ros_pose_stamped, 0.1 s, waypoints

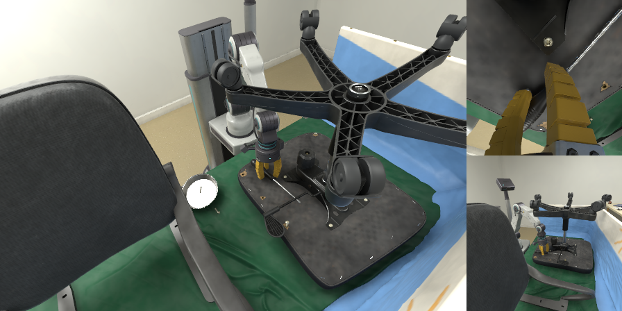R 423 -121 830, 10 -3 -99, 86 -50 10, 42. Camera 837 -494 1549, -59 33 -74, 56 82 -9
pose: {position: {x: 0.4232, y: -0.1207, z: 0.8301}, orientation: {x: 0.866, y: 0.498, z: 0.034, w: 0.038}}
gripper: {position: 0.0425}

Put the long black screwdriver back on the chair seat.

pose: {position: {x: 0.4225, y: -0.1220, z: 0.8308}, orientation: {x: 0.867, y: 0.495, z: 0.037, w: 0.040}}
gripper: {position: 0.0460}
